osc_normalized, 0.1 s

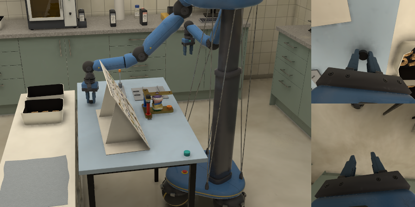R 542 -297 81, 0 0 -100, 23 97 0, 46. L 361 708 25, 0 0 -100, 70 72 0, 27. Base. Camera -1631 1852 1065, 69 -58 -42, -64 -77 0

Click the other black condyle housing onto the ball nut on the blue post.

[0.000, 0.000, 0.000, 0.000, 0.000, 0.000, 0.03, 0.025, -0.036, 0.047, 0.000, 0.000, 0.000, 1.00, 0.000, 0.000, 0.000]
